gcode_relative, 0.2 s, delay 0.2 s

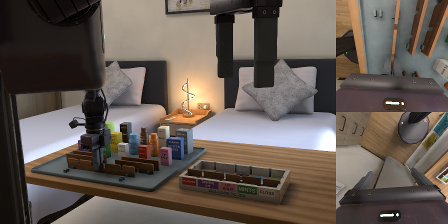R 289 -384 404, 0 0 -100, 0 100 0, 110. L 108 448 29, 1 0 -100, 62 78 1, 6. Base. Camera 105 -828 448, 19 96 -19, 98 -20 -4

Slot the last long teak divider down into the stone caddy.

T1 G91 G1 X0.3 Y0.0 Z-0.1
T2 G91 G1 X0.5 Y-0.8 Z7.2 A0.0 B0.0 C0.0 S0.2
